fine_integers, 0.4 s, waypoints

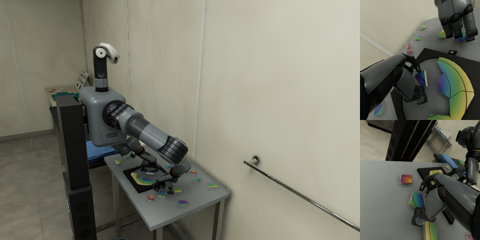R 295 -208 19, -1 0 -100, -55 83 0, 31, tips 17 14 109, 27 79 110, 6 44 75, -13 40 67. L 307 -11 39, 0 0 -100, -92 39 0, 23, tips 16 -19 108, 26 -73 109, 6 -44 69, -13 -41 61. Base. Camera -241 -1179 854, 51 79 -34, 85 -53 4
29491,-20798,1926,9061,-30030,-29,3057,1685,1413,10853,2687,7862,10958,560,4379,7454,-1311,4024,6663,30694,-1054,3939,17373,-26162,31,2299,1626,-1885,10804,2633,-7290,10950,560,-4379,6854,-1331,-4116,6108,0,0,0

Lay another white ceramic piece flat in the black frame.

29462,-20809,1942,9115,-30018,-20,3022,1701,1424,10852,2632,7882,10961,560,4369,7376,-1317,4023,6674,30341,-5643,3345,18468,-25434,-24,864,1822,-3286,10405,2533,-6039,10399,560,-4379,6695,-1330,-4118,5928,1,1,0
